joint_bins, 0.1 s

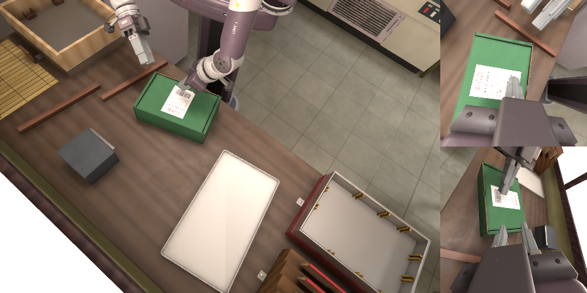R joints 23 15 55 118 -66 -59 -66, 369 -129 158, 56 62 -56, 72 -2 70, 31. L joints -10 35 25 108 -99 -34 21, 389 2 119, -2 -57 -82, -100 3 0, 0. Torso joints 807. Base. Camera 874 198 795, -43 -2 -90, -32 94 13

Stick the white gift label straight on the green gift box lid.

133 126 124 130 121 130 132 120 139 123 124 134 114 125 132 87 128 128 128 128
